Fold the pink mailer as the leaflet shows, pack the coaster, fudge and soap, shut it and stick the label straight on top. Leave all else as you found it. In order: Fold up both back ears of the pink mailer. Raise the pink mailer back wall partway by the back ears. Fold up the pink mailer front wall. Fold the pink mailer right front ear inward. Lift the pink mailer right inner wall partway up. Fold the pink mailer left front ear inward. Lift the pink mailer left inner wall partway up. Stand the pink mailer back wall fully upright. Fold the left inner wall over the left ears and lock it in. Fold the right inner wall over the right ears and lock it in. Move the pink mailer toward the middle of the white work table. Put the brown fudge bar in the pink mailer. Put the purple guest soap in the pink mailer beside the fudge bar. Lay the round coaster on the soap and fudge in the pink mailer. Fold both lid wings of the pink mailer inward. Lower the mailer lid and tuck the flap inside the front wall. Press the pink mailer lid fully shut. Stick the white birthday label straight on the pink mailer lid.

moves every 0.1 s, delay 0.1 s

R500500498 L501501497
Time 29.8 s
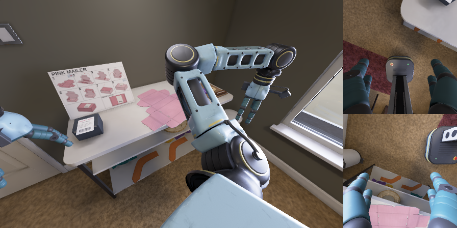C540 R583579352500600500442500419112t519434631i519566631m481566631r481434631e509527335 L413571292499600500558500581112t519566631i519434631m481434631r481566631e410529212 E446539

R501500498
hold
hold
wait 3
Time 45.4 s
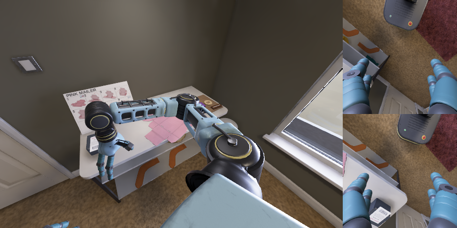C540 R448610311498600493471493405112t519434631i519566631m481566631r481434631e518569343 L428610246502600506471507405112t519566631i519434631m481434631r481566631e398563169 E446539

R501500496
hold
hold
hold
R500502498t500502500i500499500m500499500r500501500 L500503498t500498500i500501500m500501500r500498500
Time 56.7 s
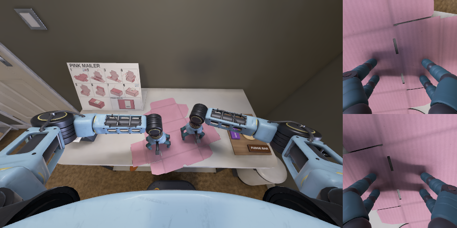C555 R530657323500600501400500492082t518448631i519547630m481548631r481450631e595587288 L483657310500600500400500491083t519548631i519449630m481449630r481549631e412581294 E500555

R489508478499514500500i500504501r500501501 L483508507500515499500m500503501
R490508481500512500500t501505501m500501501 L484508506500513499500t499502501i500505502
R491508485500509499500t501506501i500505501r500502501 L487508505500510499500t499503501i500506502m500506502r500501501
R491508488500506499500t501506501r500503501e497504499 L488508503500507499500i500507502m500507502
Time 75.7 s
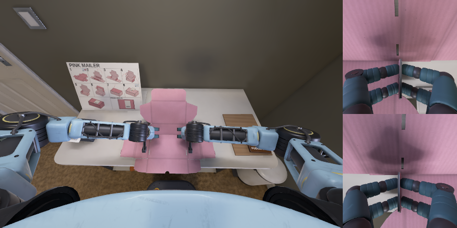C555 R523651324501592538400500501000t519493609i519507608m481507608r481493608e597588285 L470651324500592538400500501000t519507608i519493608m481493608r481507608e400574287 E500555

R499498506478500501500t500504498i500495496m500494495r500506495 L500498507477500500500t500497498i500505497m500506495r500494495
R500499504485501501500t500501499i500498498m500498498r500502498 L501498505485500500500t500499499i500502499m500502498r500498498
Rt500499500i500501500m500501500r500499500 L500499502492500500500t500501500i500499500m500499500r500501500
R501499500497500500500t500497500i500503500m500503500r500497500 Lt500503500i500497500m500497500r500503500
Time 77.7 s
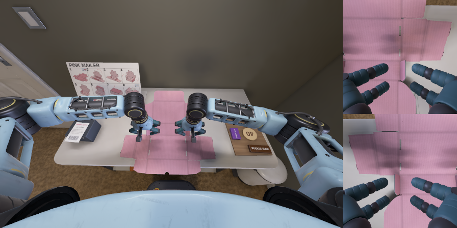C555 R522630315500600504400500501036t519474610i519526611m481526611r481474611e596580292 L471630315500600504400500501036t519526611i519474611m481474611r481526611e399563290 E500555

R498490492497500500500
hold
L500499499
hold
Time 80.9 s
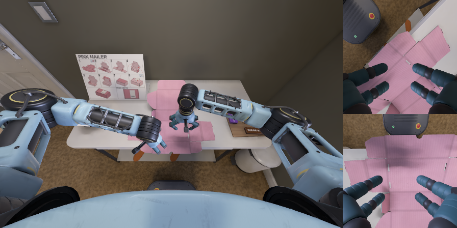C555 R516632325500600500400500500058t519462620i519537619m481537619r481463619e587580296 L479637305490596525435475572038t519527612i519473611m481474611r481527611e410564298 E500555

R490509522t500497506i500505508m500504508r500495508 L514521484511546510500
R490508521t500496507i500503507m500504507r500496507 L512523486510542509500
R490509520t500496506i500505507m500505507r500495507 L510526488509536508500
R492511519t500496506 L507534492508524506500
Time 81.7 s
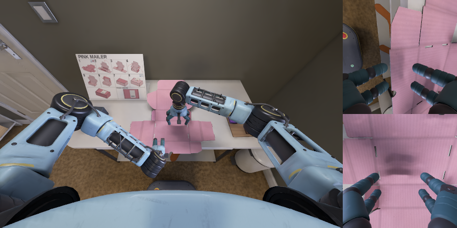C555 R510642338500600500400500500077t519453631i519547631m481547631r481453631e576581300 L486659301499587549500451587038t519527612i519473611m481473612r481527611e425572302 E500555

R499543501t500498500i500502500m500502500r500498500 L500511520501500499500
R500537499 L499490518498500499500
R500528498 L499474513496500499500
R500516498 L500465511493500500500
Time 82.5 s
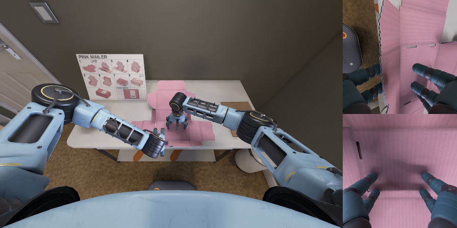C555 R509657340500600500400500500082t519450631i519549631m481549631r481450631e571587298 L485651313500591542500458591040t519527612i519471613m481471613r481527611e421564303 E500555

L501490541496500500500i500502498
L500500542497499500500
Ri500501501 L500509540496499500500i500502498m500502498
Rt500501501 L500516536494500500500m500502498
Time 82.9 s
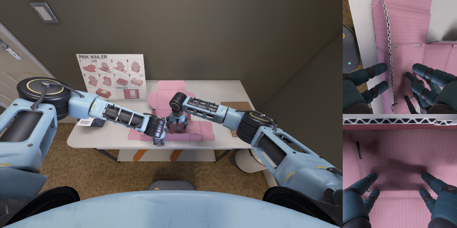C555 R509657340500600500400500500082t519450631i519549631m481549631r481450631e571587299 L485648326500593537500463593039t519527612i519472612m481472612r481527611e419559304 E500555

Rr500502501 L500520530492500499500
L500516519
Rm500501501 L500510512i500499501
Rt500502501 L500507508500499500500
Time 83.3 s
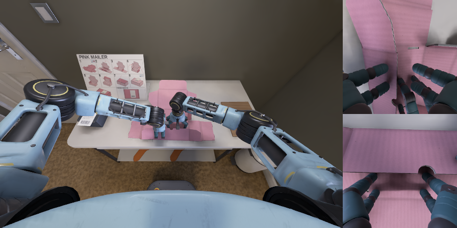C555 R509657341500600500400500499084t518450631i519550631m481549631r481450631e571587299 L486652334501596529500471596037t519527612i519474610m481475609r481527611e421561305 E500555

Rm500501500 Li500498502m500499502
Ri500499500m500499500 Lm500498502
Rt500505500i500493500m500493500r500507500 L500505505
Rt500509500i500486500m500487500r500513500 L500499498502499501500i500497503
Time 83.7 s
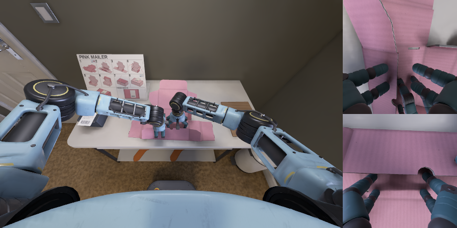C555 R509657341500600501400500499084t518450631i519550631m481549631r481450631e571587299 L486653334502596528500472596037t519527612i519474610m481475610r481527611e421561305 E500555

Rt500512500i500483500m500483500r500517500 L500493491504499501500i500499501m500499501r500499500
Rt500510501i500486501m500487501r500514501 L500487481t500499499i500499501m500499501r500499499
Rt500506501i500492501m500492501r500508501 L500483474
R502509498t500502501i500497501m500497501r500504501 L500486472498499501500
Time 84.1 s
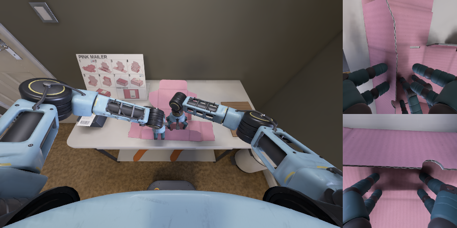C555 R509657340500600500400500499073t518455631i519544631m481543631r481455631e571587298 L485649330501595531500469595038t519527611i519473611m481474610r481527611e420560304 E500555

Rt500501500i500499500m500500501r500501500 L500493473493499501500i500501499m500499501
Rt500499500i500501500m500501500r500500501 L500499472489499501500
Ri500502500m500502500r500499500 L501501471487500500500t500501502i500499501m500498502r500502502
Rt500498500m500503500r500498500 L500498478489500500500t500501501i500499501m500499501r500502501
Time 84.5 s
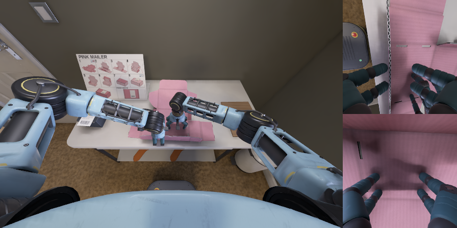C555 R509657340500600501400500499073t518455631i519544631m481544631r481456631e571587298 L485647320500597524499476597037t519526611i519473611m481473611r481526611e418558303 E500555

Ri500503500 L500493487491500500500t500504503i500496503m500497502r500504503
L500488496494500500500m500498502
Rm500504500r500497500 L500486501495500500500t500507505i500493505m500494505r500507505
Ri500504500 L500486503495500500500t500505504
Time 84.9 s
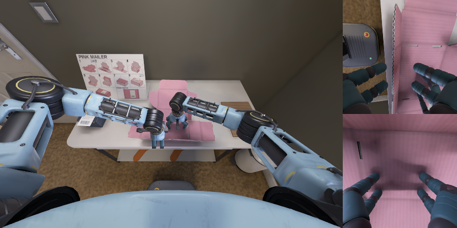C555 R509657340500600501400500499073t518454631i519544631m481544631r481455631e571587298 L485644315501599514499486599043t519530614i519471613m481471614r481529613e417557303 E500555

Rt500497500 L500487504495500500500t500507505i500493505m500493505r500507505
L500488505495497500500i500495504r500505504
L499491507496492500500t500505506i500494507m500494507r500506507
L498493508497482500500m500496505
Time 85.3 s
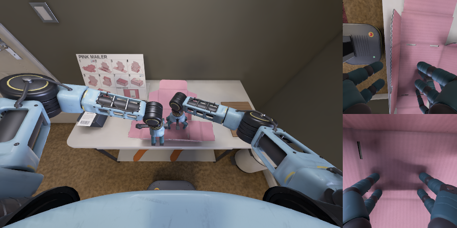C555 R509657340500600501400500499073t518454631i519544631m481544631r481455631e571587298 L485640316501600508497492600058t519537619i519463619m481463619r481536619e416555302 E500555

L497495510498471499500t500503506i500495508m500495508r500505508e500498500
L497496511498464499500t500503506i500497506m500497506r500504506
L496497513499460499500t500504506i500495507m500495507r500505507
L496498513499459499500t500504506
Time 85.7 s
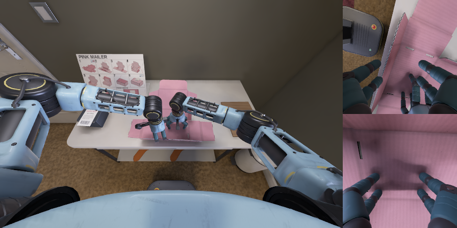C555 R509657340500600501400500499073t518454631i519544631m481544631r481455631e571587298 L484638320499600505464495593068t519542627i519458627m481458627r481542627e415555302 E500555

L495499515499459499500t500505503i500495503m500495503r500505503
L496499515499459498500t500504502
L496499515499459498500t500504501i500496501m500496501r500504501e498503499
L495500514498459499500t500504500i500497500m500497500r500503500e500501500
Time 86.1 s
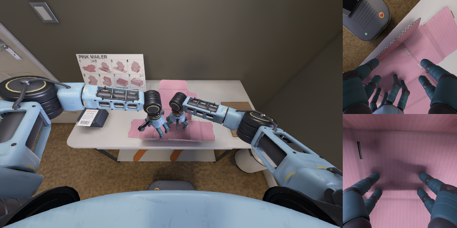C555 R509657340500600501400500499073t518454631i519544631m481544631r481455631e571587298 L482637325499600503424497564078t519547631i519453631m481453631r481547631e415556302 E500555

L496501513498459499500t500505500i500495500m500495500r500505500
L496502512499459499500m500496500r500504500
L497506511499461499500t500505500i500494500m500494500r500506500
L497518510499472499500i500496500
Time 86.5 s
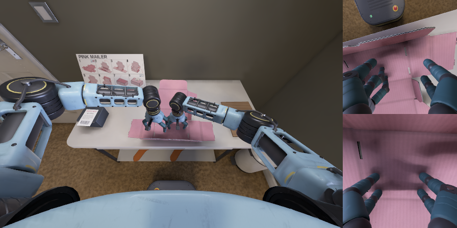C555 R509657340500600501400500499073t518454631i519544631m481544631r481455631e571587298 L481638329499600501402499520088t519552631i519448631m481448631r481552631e415557302 E500555

L497533509500483499500t500504500i500495500m500495500r500505500
L498544506
R501507498m500504500 L501549502m500490499e513523501
R501495498 L502542500m500487499e512517501
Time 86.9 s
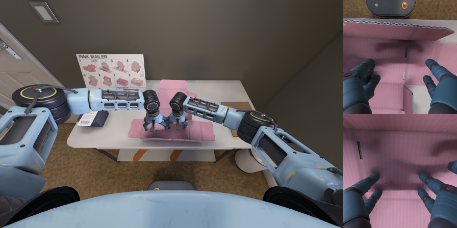C555 R509657340500600500400500499073t518454631i519544631m481545631r481455631e572587298 L479648332500600500400500498097t519557631i519444631m481452632r481557631e416563302 E500555

R501481498t501500500i500502500m500501500r500499500 L503532498m500485498
R500464499t500502500i500501500m500498500e506485507 L503519497m500486497
R499453499t500503500r500501500e506480509 L502508496
R500465499r500501500
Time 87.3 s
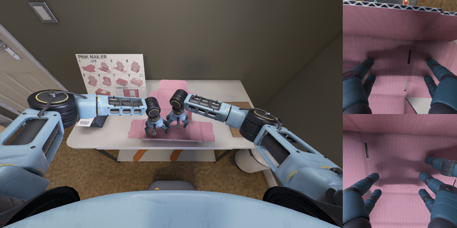C555 R509650339499600501400499498074t519454631i519544631m481546631r481454631e573585298 L480657332500600500400500498099t519558631i519443631m481440631r481558631e418568301 E500555

R500481500 Lr500498501
R500494500 Lt500498501m500503501
Lm500506501r500497501
Lt500497501
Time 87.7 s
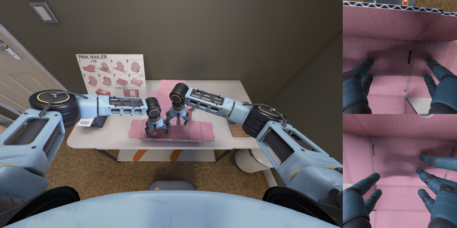C555 R509643339500600500400500499074t518455631i519545631m481545631r481455631e575582300 L480658332500600500400500498100t518559631i519443631m481437630r481559631e419568301 E500555

R501498499500501500500t500503497i500497497m500497497r500503497 Li500500501m500505501
R504490496500503500500t500506500i500493500m500492500r500508500 Lm500504501
R509482492500506501500t500502497i500497496m500497495r500503495 Lt500496501i500501501m500504501r500496501
R515483486501512502500t500503498i500495499m500495499r500505499 Lm500504501
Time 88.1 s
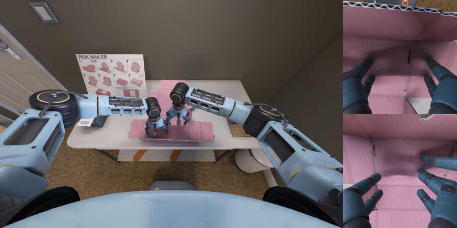C555 R510641339500600500400500501066t518459630i519541630m481541630r481459630e575581300 L480658332500600500400500498099t518558631i519442631m481441631r481558631e419568301 E500555

R521490481502518503500t500509499i500486499m500486499r500514499 Lm500504501
R525498477502523504500t500503492i500497491m500497491r500503491 Lr500496501
R527502476502524504500t500502497i500498499m500498499r500502499 Lt500496501
R528504475502524504500t500506498i500490497m500490497r500510497
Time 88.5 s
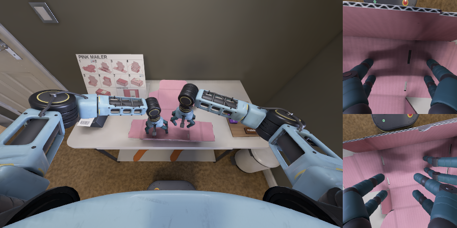C555 R517638332496600504403495523053t518465625i519533626m481533626r481467626e585582296 L480658332500600500400500498099t518558631i519442631m481442631r481558631e419568301 E500555

R528505474502524503500t500502494i500500493m500500493r500500493 Lm500504501r500495501
R527504474501524504500t500501493i500501492m500501492r500499492 Lt500495501i500502501
R527504474501524504500t500505488i500498487m500498487r500502487
R527504475502524504500t500500499i500499499m500499499r500501499
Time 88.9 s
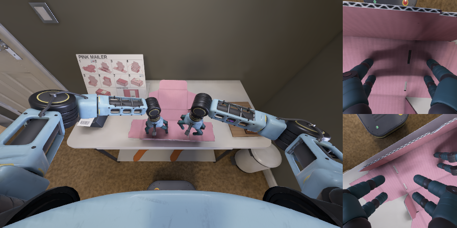C555 R527639324493599508414490550049t519467619i519532620m481532619r481468619e598584288 L480658332500600501400500498099t518558631i519442631m481442631r481558631e419568301 E500555

R527504475502524503500t500503496i500497495m500497495r500503495 Lr500495501
R526504476502523503500t500503496i500497496m500497496r500503496
R523503478501520503500t500504495 Lm500504501
R516502485501513502500t500503496i500498496m500498496 Lt500494501i500503501
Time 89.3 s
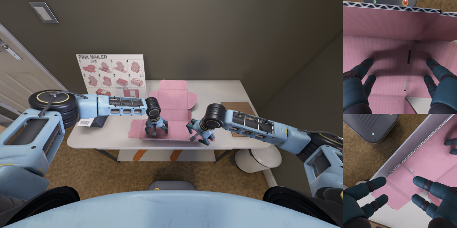C555 R536641315491599513432485572041t519472613i519528614m481528614r481472614e609583278 L479658333500600501400500498099t518558631i519442631m481443631r481558631e419568302 E500555

Rt500503499i500496498m500496498r500504498 Lt500494502
R502501498500502500500t500507497i500489495m500489495r500511495 Lr500494502
Rt500500499i500500499m500500499r500500499 Lm500504501
Rt500498500m500502500
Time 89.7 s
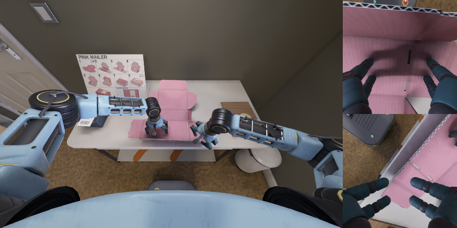C555 R539641313491599514439483577029t519477610i519522610m481522610r481478610e613582273 L479658333500600501400500498099t518558631i519442631m481443631r481557631e419568302 E500555

hold
Rm500503501 Lr500495501
R499502499 Lt501493501i500503501
R498511497500502500500 Lm500504501
R498522496500504500500
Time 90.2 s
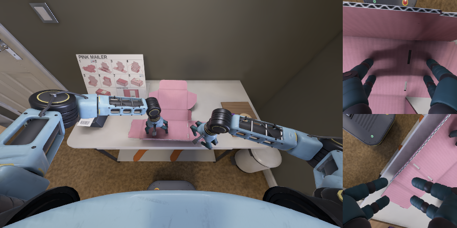C555 R539641313491599514439483577036t519474610i519526611m481526610r481474610e613582273 L480657333500600501400500498099t519558631i519442631m481443631r481557631e419568302 E500555

R498532501500504500500 Li500504501
R499536507500501500500 Lm500505501
R499531516500494500500e491507507
R498522522499487501500 Li500504502
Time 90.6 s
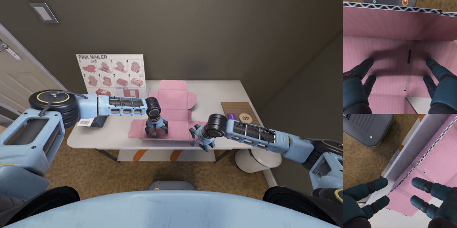C555 R538651313492599514441484579036t519474610i519526611m481526611r481474610e611586272 L479657333500600501400500498098t519557631i519442631m481443631r481557631e419568302 E500555

R495509528499479502500 Lt500494502
R491499531498474503500
R485494531497473505500
R478494530496476507500 Lt499494501i500504501m500503501
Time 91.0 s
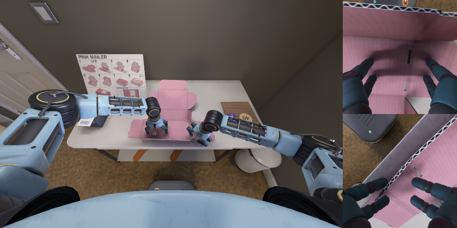C555 R537656322488599510426484565036t519474611i519526611m481526611r481474610e607586277 L480657333500600501400500498098t519557631i519443632m481444631r481557631e419568302 E500555

R470495526497481508500 Lm500502501r500496500
R464497521499485509500
R460501512501488510500
R459504504503489510500 Lm500501500
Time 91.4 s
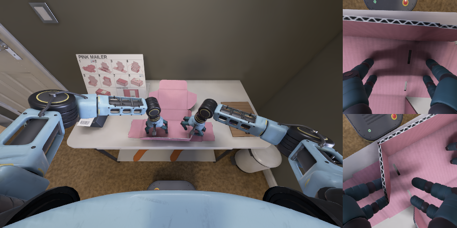C555 R527654331477597502413479545037t519474611i519526611m481526611r481474610e599587284 L480657332500600501400500498098t519557631i519443632m481445632r481556631e418568302 E500555

R462507493505487511500 Lt500495501
R466507485507485511500 Li500504500r500498500
R473506481508482511500 Lr500499501
R480504482508482510500 Lm500500501
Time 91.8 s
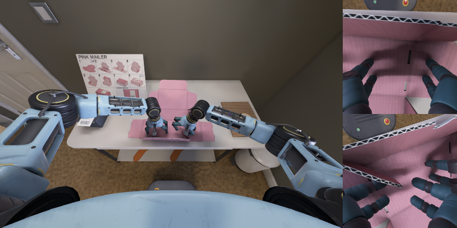C555 R514656330465594501411466530036t519474611i519526611m481526611r481474610e594591286 L480657332500600501400500498098t519557631i519443631m481444631r481555631e419568301 E500555

R489502488505488507500 Li500504501r500500501
R496501495502496503500
R506500506497508497500 Lm500499500
R515499515493516492500
